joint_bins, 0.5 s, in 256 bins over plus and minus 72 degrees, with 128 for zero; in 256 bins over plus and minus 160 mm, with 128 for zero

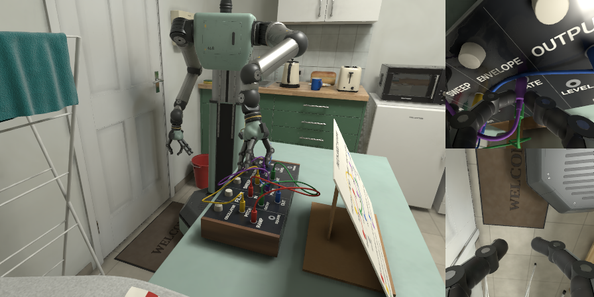R joints -56 1 7 106 -8 -43 -87, 86 -276 630, 12 -5 -99, 1 100 -5, 25, tips 0 -22 145, 23 102 129, 0 20 147, -23 102 129. L joints 84 25 -109 64 -63 -24 82, 711 302 893, 37 29 -88, -66 75 -3, 6, tips 0 13 144, 23 -79 145, 0 -11 145, -23 -77 145. Torso joints 808. Base. Camera 1573 343 1281, -91 -19 -36, -21 98 1

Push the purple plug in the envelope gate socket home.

128 128 128 127 128 129 128 51 128 128 128 128 128 128 128 128 128 128 128 128 131 129 126 132 126 129 131 19 128 153 142 128 128 128 128 93 153 128 128 128 129 128 128 128
